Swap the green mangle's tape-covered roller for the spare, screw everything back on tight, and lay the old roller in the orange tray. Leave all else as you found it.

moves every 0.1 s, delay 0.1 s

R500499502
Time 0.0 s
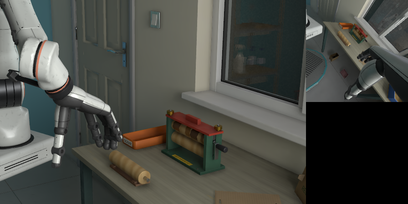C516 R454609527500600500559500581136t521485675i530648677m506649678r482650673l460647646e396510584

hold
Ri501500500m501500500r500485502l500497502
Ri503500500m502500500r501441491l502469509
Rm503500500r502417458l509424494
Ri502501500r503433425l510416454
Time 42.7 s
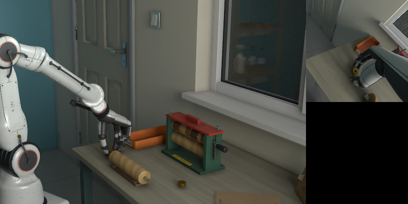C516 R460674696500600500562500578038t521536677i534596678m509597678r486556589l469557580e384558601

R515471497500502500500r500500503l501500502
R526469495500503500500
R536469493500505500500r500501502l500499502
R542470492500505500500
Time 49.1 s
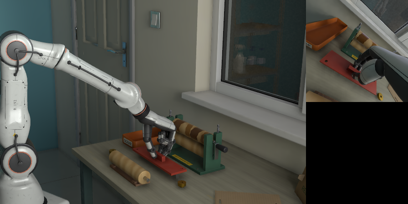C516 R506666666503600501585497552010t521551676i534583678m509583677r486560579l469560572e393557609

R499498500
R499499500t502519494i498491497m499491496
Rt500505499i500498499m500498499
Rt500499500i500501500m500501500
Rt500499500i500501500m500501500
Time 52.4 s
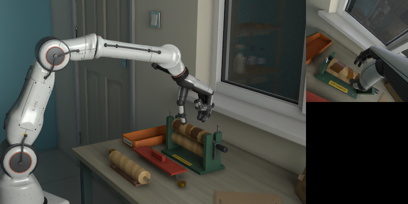C516 R540636681501600500585500552062t521525677i534608678m509608678r486557594l470555585e419563620

hold
R499506499500500500500t500501500
R500513499t501507499i499497500m500497499r500500499l500500499
R500517499t500502500i500498500m500498500r499500500l501500500
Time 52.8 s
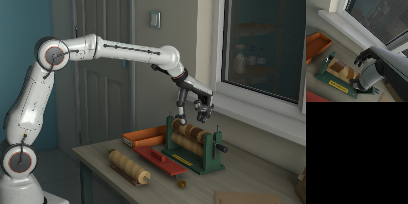C516 R540638681501600500585499552061t521525677i534608678m509608678r486557594l470556585e419563620

R499516499t500506499i500497500m500497500r500500499l501500499
R500515499t500498500i501500500m500500501r500500501l501500500
R500513498i500501500
R499507498i500501500m500501500
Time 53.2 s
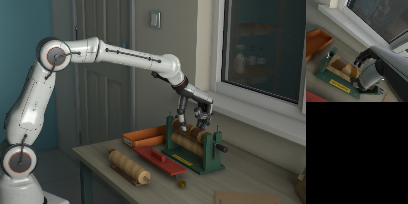C516 R540645680501600500585499552055t521529676i534605678m509606678r486557594l470556584e420564620

R499501499
hold
R499499500
Rt500502500i500498500m500497500
Rt500505500i500495500m500495500
Rm500495500
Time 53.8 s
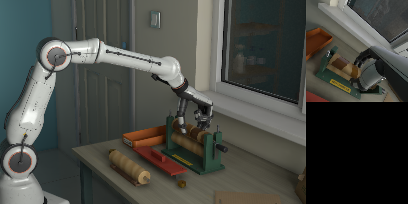C516 R540647680501600500585499552055t522528676i534605678m509604678r486557594l470556584e420564620

Rt500504500i500496500m500495500
Rt500503500i500496500m500495500
Rt500503500i500496500m499500500
Rt500499500i499500500m500499500
Rt501513498i499495499m500493498r500501498l500500498
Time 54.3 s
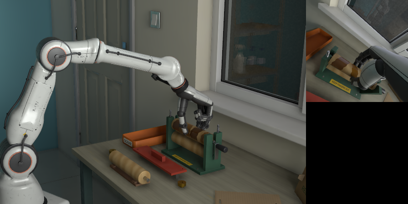C516 R540646680501600500585499552046t522532677i534599678m509600678r486557594l470556584e420564620

Rt502527493i499488497m500486495r500500496l500500496
Rt503537489i498483496m499482494r500500496
Rt503535489r500500496l501501496
Rt503536489i498482495m499481493r500500496l501501496
R499498499t503535489r500500496
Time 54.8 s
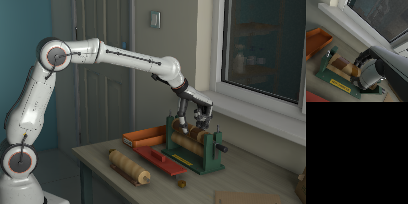C516 R540647680501600500585499552042t522535676i533598678m509598678r486557589l470556580e420564620

R499490499r500501496l500501497
R499480500r499501496l500501497
R500470500
R499467499r499501497l500501497
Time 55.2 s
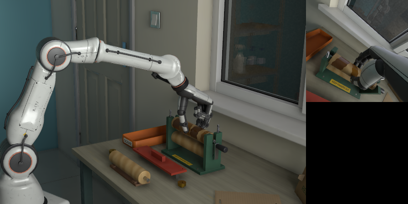C516 R540644680500600500585500552042t521535676i533598678m509598678r486557584l470558576e420564620

R499465500
R498463502500498500500r500502498l500501498
R495461507500494500500
R492462513500490500500
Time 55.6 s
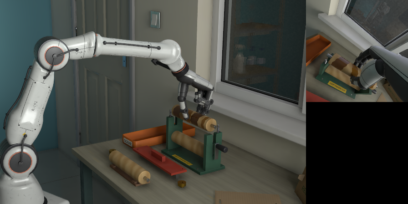C516 R540630681501600500585499553042t522535676i533598678m509598678r486559581l469559573e419563619

R490468519500485500500r499502499
R488476522500483501500
R486485523500482501500
R486492522501482500500
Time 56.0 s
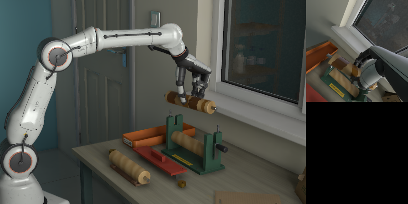C516 R536617688501600499572500569042t522535676i533598678m509598678r485561580l469559572e422564621

R486496522501482500500
R487497522501482501500
R486498523501482501500
R487499522501482501500
